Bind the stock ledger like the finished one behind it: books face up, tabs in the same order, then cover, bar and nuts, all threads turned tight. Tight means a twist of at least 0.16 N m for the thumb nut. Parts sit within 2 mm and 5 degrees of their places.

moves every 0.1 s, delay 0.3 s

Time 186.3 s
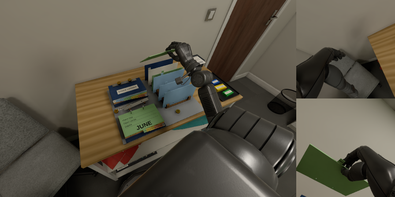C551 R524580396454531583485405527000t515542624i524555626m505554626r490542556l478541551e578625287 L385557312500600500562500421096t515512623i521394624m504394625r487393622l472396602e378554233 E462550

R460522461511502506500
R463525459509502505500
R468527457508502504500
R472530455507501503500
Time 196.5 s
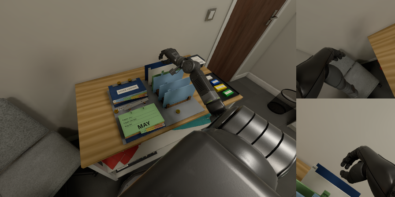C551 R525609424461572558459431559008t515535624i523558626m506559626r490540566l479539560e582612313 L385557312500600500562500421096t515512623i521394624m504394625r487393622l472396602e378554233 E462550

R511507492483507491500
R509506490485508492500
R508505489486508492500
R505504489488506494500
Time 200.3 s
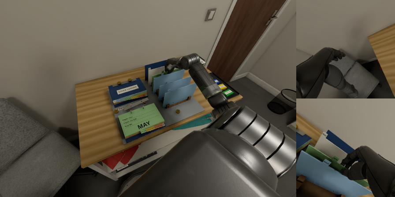C551 R536627417490597522461476589000t515541625i524555626m506555626r490540566l479539560e584607318 L385557312500600500562500421096t515512623i521394624m504394625r487393622l472396602e378554233 E462550

R499494501m500489494r500500497
R499484500t503518492r500500497l500500498
R499472500
R500464499t502519492r500501497l500500498
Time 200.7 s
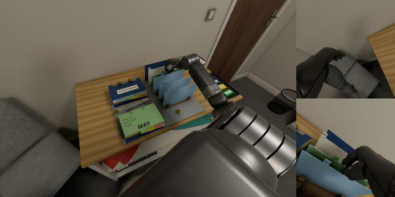C551 R536628417490597522461476589000t515542624i524555626m506555626r490540562l479540556e584607318 L385557312500600500562500421096t515512623i521394624m504394625r487393622l472396602e378554233 E462550

R500456498
R500448498i497490496m498490495r500501498l500501498
R500441499
R499439499r500501498
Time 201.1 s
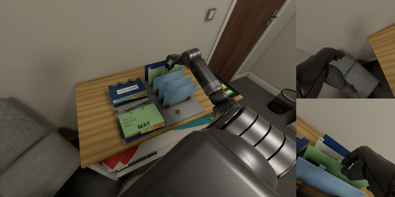C551 R536620418490597522461476589000t515542624i525554626m507555626r490540559l479540554e585604320 L385557312500600500562500421096t515512623i521394624m504394625r487393622l472396602e378554233 E462550

R500441499501500500500
R500447499504499501500
R499461501508498504500t503519492r499502499l500501499
R498477504514496506500
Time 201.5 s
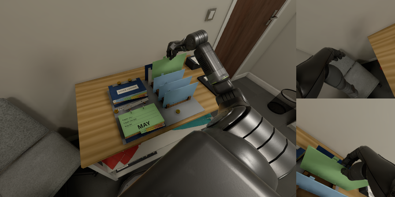C551 R536595418490597522461476589000t515542624i524554626m506555625r490542557l478541552e586592329 L385557312500600500562500421096t515512623i521394624m504394625r487393622l472396602e378554233 E462550

R497490505518495508500
R496495504519496508500
R495495503519496509500
R493495501519496509500
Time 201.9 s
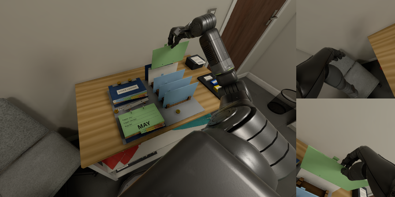C551 R535582420484593534459462583000t515542624i524554626m506555626r490543556l478542551e586593328 L385557312500600500562500421096t515512623i521394624m504394625r487393622l472396602e378554233 E462550

R492495499519496509500
R490496497519497510500
R488496495519498510500
R484497491519498510500
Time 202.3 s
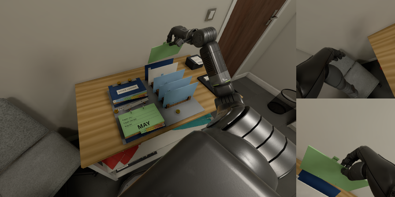C551 R533580422473580553461441570000t515542624i524554626m506555625r490543555l478542551e584601323 L385557312500600500562500421096t515512623i521394624m504394625r487393622l472396602e378554233 E462550

R482498487519499510500
R478500481519499511500
R473503474519500511500
R469506465518501512500
